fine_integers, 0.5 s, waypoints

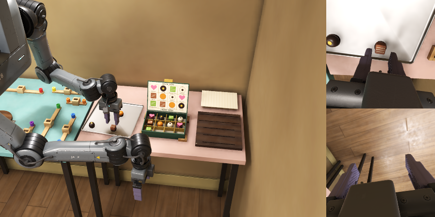R 575 -96 81, 0 0 -100, 0 -100 0, 94. L 331 256 63, 0 0 -100, 100 -3 0, 34. Base. Camera 844 -916 1131, -18 76 -62, 97 23 0
57527,-9584,8145,-31409,1,4,9400,33149,25644,6322,-22506,-21880,-55,3447,0,0,0

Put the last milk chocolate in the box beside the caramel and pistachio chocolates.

57525,-9600,8145,-31410,2,5,9400,33171,25747,3386,-22314,-22076,-55,3447,8,7,0
